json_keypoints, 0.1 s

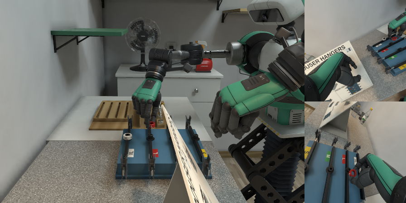R 523 173 115, 0 -1 -100, 46 89 -1, 12, tips 15 28 124, 15 65 125, 6 45 63, -10 43 57, -22 42 51. L 381 477 218, 3 -25 -97, -100 2 -4, 12, tips 15 -28 124, 15 -66 125, 7 -43 74, -10 -41 66, -21 -40 59. Base. Camera 553 926 421, -4 -95 -30, -100 4 2
{"right": {"points": [522.8, 174.1, 235.0, 515.2, 158.9, 115.1, 530.0, 187.5, 114.9], "thumb": [15.1, 27.8, 124.2], "index": [15.4, 65.0, 125.5], "middle": [6.4, 45.1, 63.4], "ring": [-10.0, 43.0, 56.6], "little": [-21.9, 41.9, 51.3]}, "left": {"points": [377.0, 507.1, 333.6, 364.9, 477.1, 216.9, 397.1, 476.4, 218.2], "thumb": [15.0, -27.6, 124.5], "index": [15.2, -66.4, 125.2], "middle": [6.5, -43.4, 73.8], "ring": [-9.7, -40.7, 66.2], "little": [-20.9, -39.5, 59.1]}, "base": [0.0, 0.0, 0.000]}

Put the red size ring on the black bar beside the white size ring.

{"right": {"points": [522.7, 189.6, 226.6, 518.3, 181.2, 106.6, 528.4, 198.5, 106.7], "thumb": [16.0, 38.7, 121.2], "index": [16.9, 53.2, 122.5], "middle": [6.4, 45.1, 62.4], "ring": [-10.0, 42.8, 55.4], "little": [-21.5, 41.9, 51.2]}, "left": {"points": [377.0, 507.1, 333.7, 364.7, 477.0, 217.0, 397.2, 476.3, 218.3], "thumb": [15.2, -27.7, 124.5], "index": [15.0, -66.3, 125.0], "middle": [6.4, -43.6, 73.8], "ring": [-9.7, -40.7, 65.8], "little": [-21.5, -39.5, 58.4]}, "base": [0.0, 0.2, 0.000]}
